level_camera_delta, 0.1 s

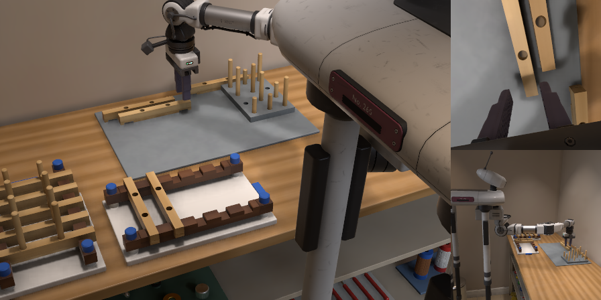R -110 789 1414, 0 100 -1, -41 1 91, 36. Base. Camera 855, 0 57 82, 100 0 0

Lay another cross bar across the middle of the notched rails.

R500510505501501500500 B500500500
